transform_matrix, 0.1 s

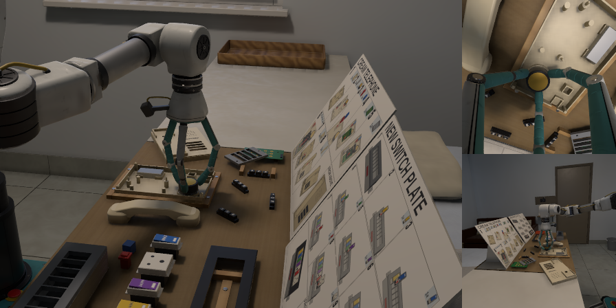R 581 -104 810, -1 0 -100, 0 100 0, 37, tips 0 -26 199, 20 12 200, -22 13 199. Camera 809 -1050 1295, -13 91 -40, 99 15 2
matrix: -1.000 0.002 -0.009 0.581 0.002 1.000 0.001 -0.104 0.009 0.001 -1.000 0.810; gripper: 0.037; thumb: 0.000 -0.026 0.199; index: 0.020 0.012 0.200; middle: -0.022 0.013 0.199

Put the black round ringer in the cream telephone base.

matrix: -1.000 0.002 -0.009 0.581 0.002 1.000 0.001 -0.104 0.009 0.001 -1.000 0.806; gripper: 0.021; thumb: 0.000 -0.020 0.198; index: 0.011 0.007 0.197; middle: -0.014 0.008 0.197
